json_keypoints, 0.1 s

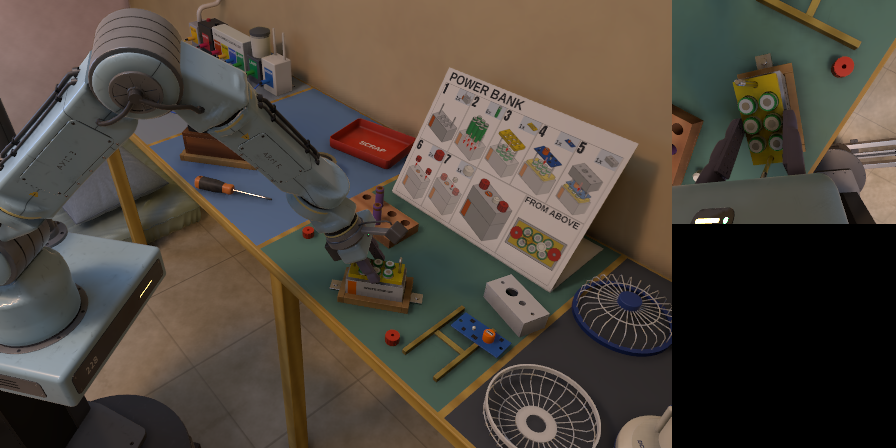R 616 180 68, 50 1 -87, 1 -100 0, 45. Base. Camera 706 -486 725, -18 76 -63, 97 23 0
{"arm": {"points": [555.9, 179.1, 172.0, 615.4, 212.3, 68.1, 616.3, 147.4, 68.0]}, "base": [0.0, 0.0, 0.000]}

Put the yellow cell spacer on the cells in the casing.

{"arm": {"points": [555.7, 179.3, 168.8, 615.2, 210.9, 64.8, 616.0, 149.4, 64.8]}, "base": [0.0, -0.1, 0.000]}
